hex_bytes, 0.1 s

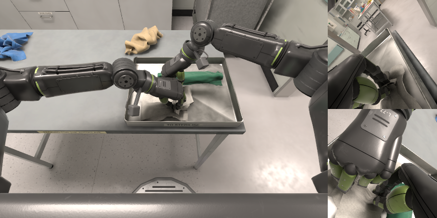R 42 475 387, 15 98 -10, -99 15 0, 0, tips 17 35 126, 27 48 125, 7 50 126, -10 43 56, -22 42 51. L 41 476 310, 22 97 10, -97 22 -2, 1, tips 15 -37 125, 22 -53 126, 7 -53 126, -10 -43 56, -22 -42 51. Base. Head 0 58. Camera 1327, 0 85 53, 100 0 0

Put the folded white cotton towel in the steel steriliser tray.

7FD8038137648067F1FFF80080080080080080080080080080080080080080080080180A81076C7FC810FFF800800800800800800800800800800800800800800800800800800800800
